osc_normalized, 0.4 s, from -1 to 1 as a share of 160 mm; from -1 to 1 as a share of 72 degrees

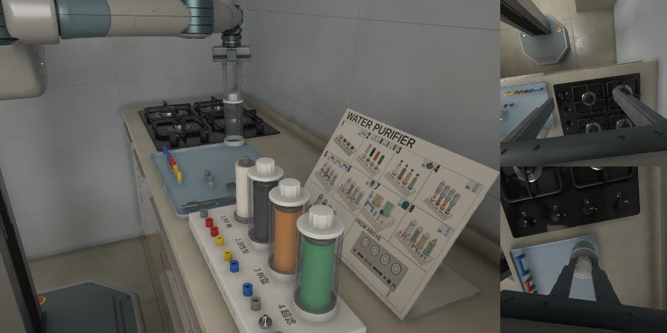R 696 107 207, 0 0 -100, 94 -33 0, 34. L 382 416 451, 0 0 -100, 0 100 0, 128. Base. Camera 239 -1180 532, 34 85 -40, 93 -38 -1

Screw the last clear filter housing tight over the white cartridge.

[-0.105, -0.338, 0.293, -0.003, -0.003, 0.198, 0.99, 0.000, 0.000, 0.000, 0.000, 0.000, 0.000, -1.00, 0.000, 0.000, 0.000]
